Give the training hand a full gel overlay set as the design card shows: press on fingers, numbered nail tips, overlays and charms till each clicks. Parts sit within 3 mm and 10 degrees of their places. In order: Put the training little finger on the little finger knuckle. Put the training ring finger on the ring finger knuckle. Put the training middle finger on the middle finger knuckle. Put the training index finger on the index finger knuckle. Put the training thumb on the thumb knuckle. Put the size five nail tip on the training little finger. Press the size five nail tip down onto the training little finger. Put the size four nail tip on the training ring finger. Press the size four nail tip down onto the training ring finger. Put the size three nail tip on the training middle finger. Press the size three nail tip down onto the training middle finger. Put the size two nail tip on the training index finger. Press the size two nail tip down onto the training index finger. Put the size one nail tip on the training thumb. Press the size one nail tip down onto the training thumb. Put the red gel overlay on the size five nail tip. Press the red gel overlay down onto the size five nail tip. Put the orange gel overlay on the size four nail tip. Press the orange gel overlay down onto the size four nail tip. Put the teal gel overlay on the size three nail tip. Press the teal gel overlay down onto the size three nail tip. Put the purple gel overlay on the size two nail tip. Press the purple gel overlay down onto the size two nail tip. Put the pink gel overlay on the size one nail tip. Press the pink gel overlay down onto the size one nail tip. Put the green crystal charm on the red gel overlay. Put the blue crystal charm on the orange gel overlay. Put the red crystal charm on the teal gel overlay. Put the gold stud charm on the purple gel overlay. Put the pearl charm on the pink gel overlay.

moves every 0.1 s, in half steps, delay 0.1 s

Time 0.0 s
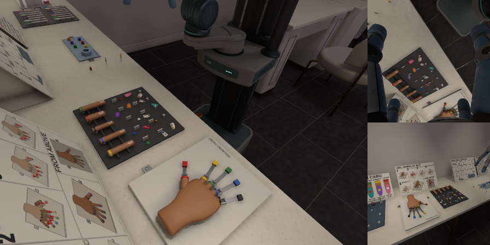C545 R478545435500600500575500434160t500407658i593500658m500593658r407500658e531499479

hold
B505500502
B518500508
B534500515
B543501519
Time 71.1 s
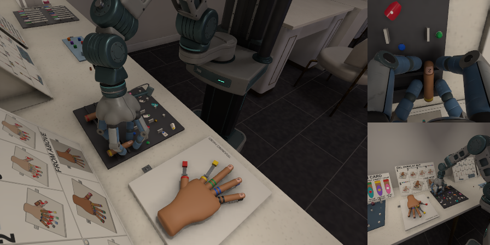C545 R468619344510598481488482402037t500472657i528500657m500528657r472500657e493511404

Rt500505500i495500500m500495500r505500500
Rt500501498i496500497m500495496r504500497
Rt500505495i489500493m500487492r511500493
Rt500509494i484500491m500482490r517500491
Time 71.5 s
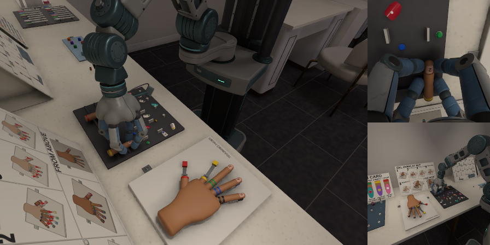C545 R468619344510598481488482402026t500478657i523500657m500523658r477500657e493511404

Ri486500493m500484492r516500492
hold
hold
R500496500t500507497
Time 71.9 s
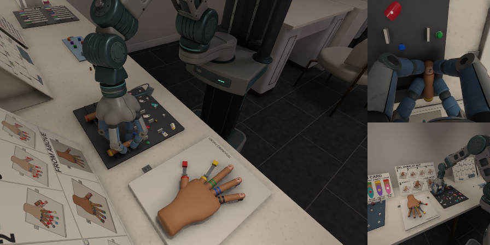C545 R468619344510598481488482402024t500479655i521500656m500522657r478500656e493511404

R500486500
R503468499
R519454496500498500500
R544448491500494500500
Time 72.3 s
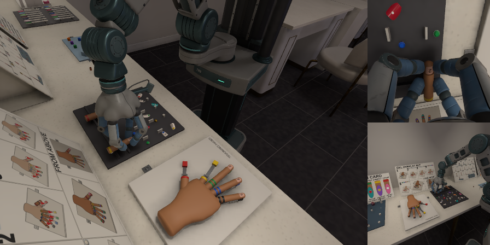C545 R469614344510598481488482402024t500479656i521500656m500522657r478500656e494510405

R576452483500490500500
R601460478500486500500
R617470477500482500500
R622480476501482498500
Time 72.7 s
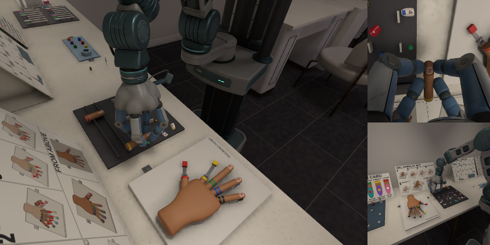C545 R486605340511598481496482402024t500479656i521500656m500522657r478500656e503505408

R624490477501482498500
R622498476500482500500
R617504477500484500500
R607510477500486500500
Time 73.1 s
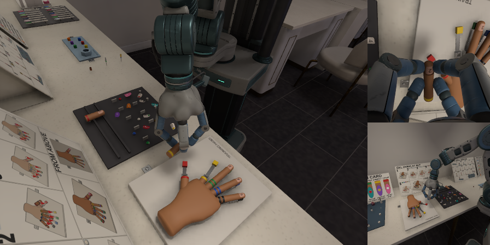C545 R511603335513598483509482402024t500479656i521500656m500522657r478500656e515503407

R590518481501486498500
R572524486501488498500m499484492
R550526490500492500500
R527526496
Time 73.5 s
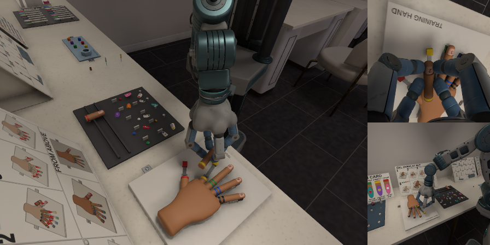C545 R529607331515598485518483403024t500479656i521500656m500522657r478500656e523504401

R510522499
hold
hold
Rm499484492
